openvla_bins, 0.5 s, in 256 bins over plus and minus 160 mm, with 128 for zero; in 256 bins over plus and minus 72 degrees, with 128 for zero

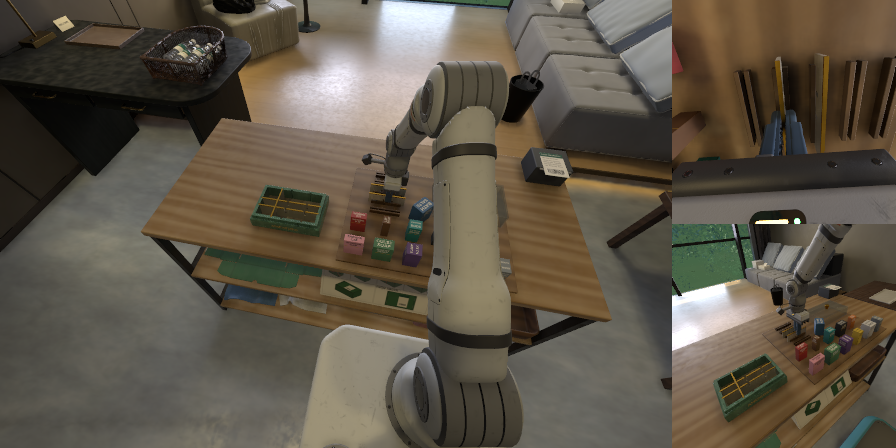R 175 -89 951, 0 57 82, 20 -80 56, 4. Base. Camera 770, 0 -57 -82

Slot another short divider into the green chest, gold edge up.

126 120 115 128 128 128 1 128 128 128
